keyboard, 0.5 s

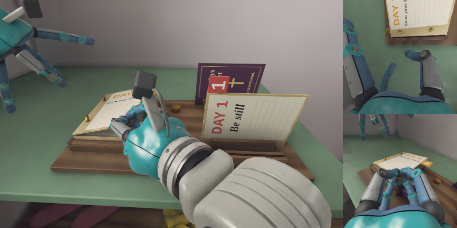R -70 163 221, -62 16 77, 70 56 44, 3, tips 0 -9 123, 9 0 122, 0 8 123, -8 0 123. L -225 121 312, 38 86 34, 62 3 -78, 31, tips 0 23 123, 96 0 108, 0 -22 123, -96 0 108. Base. Head 12 34. Camera 233, 0 55 83, 100 0 0

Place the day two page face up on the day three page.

R> d7 r5 s14 i1 q1 l1 z17 thumb 0 -8 0 index 9 0 1 middle 0 9 1 ring -9 0 0
